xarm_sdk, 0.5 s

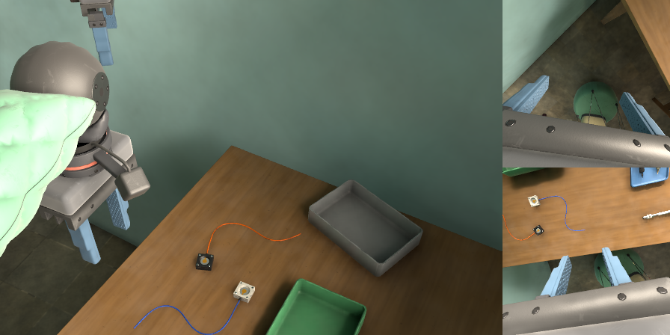R 665 -159 214, 2 -4 -100, -55 -83 2, 48. L 646 266 231, 0 0 -100, 0 -100 0, 110. Camera 786 -602 733, 9 72 -69, 99 -12 0
right.set_servo_cartesian([665.1, -159.2, 214.3, 178.7, -2.6, -33.5])
right.set_gripper_position(374)
left.set_servo_cartesian([645.9, 265.7, 231.2, -180.0, 0.1, 0.0])
left.set_gripper_position(850)

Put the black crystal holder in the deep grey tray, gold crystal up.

right.set_servo_cartesian([724.6, -105.6, 153.4, 179.7, -6.5, -72.3])
left.set_servo_cartesian([645.4, 266.5, 231.4, -180.0, 0.0, 0.0])
